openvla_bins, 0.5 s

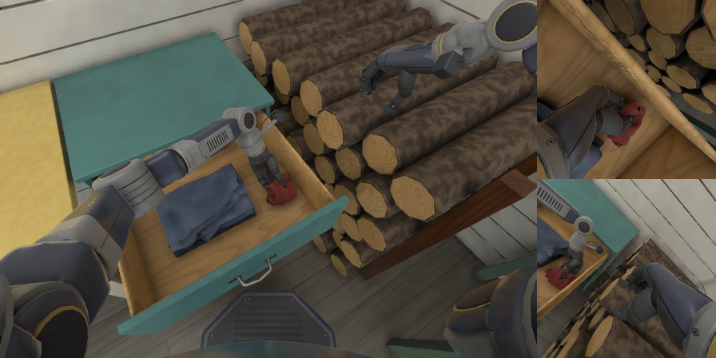R 233 -170 524, -5 48 87, -65 -68 34, 43, tips 15 18 125, 21 76 125, 4 76 126, -12 77 121, -28 78 109. L 40 16 752, 50 87 5, 1 6 -100, 0, tips 21 -42 123, 22 -59 127, 4 -54 126, -12 -50 119, -27 -49 109. Base. Head 0 58. Camera 1312, 0 -53 -85

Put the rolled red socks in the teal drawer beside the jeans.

128 128 128 128 128 128 116 128 128 128 128 128 128 128 128 128 128 128 128 128 128 128 128 128 127 127 128 128 0 123 162 148 130 105 138 127 116 133 127 121 130 127 120 128 128 128 128 128 128
